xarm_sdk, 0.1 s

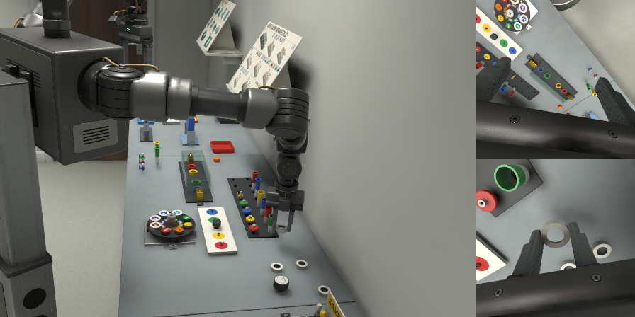R 523 -412 76, 1 0 -100, 58 -81 1, 34. L 312 52 503, 0 0 -100, 0 100 0, 110. Base. Camera -480 -1149 808, 67 63 -39, 70 -71 7
right.set_servo_cartesian([522.7, -411.8, 76.0, 179.6, -0.6, 35.8])
right.set_gripper_position(262)
left.set_servo_cartesian([312.3, 51.8, 503.4, -180.0, 0.0, -180.0])
left.set_gripper_position(850)
base.move(0.0, 0.0, 0.0)

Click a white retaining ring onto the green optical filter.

right.set_servo_cartesian([494.4, -364.7, 83.7, 180.0, -0.3, 44.0])
right.set_gripper_position(3)
left.set_servo_cartesian([312.9, 52.2, 503.2, -180.0, 0.0, -180.0])
